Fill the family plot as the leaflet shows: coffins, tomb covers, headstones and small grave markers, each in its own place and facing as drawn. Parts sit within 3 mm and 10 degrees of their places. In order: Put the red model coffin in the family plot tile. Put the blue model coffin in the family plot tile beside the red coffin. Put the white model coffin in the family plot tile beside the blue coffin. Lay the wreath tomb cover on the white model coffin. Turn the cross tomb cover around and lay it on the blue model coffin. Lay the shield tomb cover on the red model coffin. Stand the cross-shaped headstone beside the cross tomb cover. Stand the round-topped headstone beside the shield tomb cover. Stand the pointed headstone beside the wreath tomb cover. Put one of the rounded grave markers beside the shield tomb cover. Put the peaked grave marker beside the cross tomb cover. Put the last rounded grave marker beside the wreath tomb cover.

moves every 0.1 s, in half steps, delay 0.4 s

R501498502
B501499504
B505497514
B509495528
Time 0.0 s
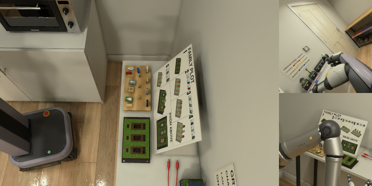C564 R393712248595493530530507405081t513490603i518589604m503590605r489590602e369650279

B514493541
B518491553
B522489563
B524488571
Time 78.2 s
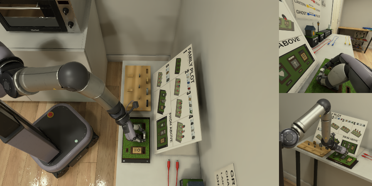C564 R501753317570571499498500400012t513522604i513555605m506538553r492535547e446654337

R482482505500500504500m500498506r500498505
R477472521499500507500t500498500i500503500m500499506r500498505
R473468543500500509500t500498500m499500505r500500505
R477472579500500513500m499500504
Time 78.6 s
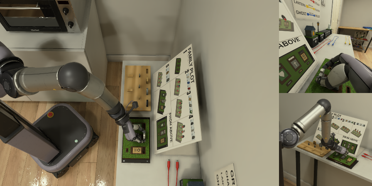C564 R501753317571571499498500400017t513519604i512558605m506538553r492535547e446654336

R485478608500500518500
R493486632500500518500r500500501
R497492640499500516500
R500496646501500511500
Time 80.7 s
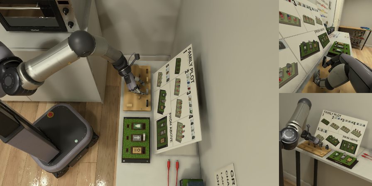C564 R501754377568573499497500400021t513516604i513563606m505536562r492534555e446660372

hold
R505508497499498498500
R513518495500496496500
R518524495
R519522497
R513518498
R509510500t500504500i500495500
R504506500499500503500t500505500i500494500
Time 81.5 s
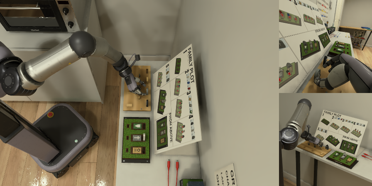C564 R503755376569573499498500400021t513516604i513563606m505536562r492534555e447661373

Rt500505500i500494500
R500500500500500504500t500504500i500494500
Rt500504500i500494500
Rt499500500i500497500
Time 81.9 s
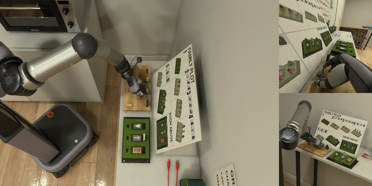C564 R505758376569572500499500400018t513517604i513561606m505536562r492534555e448664373

Rt500505499i501495498
Rt500509498i501491497m500500498r500500498
Rt501513497i502489497m500500497
R498494501r500500497
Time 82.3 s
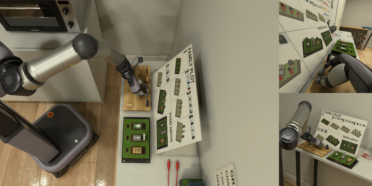C564 R505759376568574500499500400013t513520605i513556606m505536562r492534555e448665373

R497480499i501489497m500500497
R498462496r500500498
R497438481502500504500m500500497r500500498
R496422462504502507500
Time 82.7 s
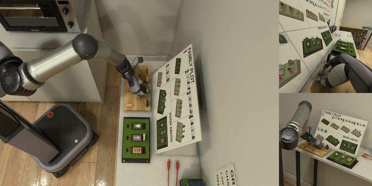C564 R506759376568574500499500400012t513521604i513555605m505536560r492534554e448665373

R494426427506502512500m500500497r500500498
R491440395508504516500
R490460370507504519500m500500498r500500498
R489478360508504521500
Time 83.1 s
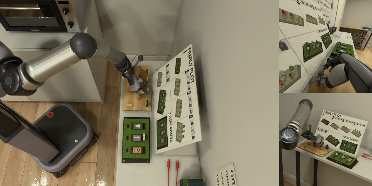C564 R506753375567574500499501400012t513521604i512555605m505536557r492534551e447661371

R488492356510504520500
R489504358510504520500m500501499r500501499
R489520371509504518500
R491534390508504516500
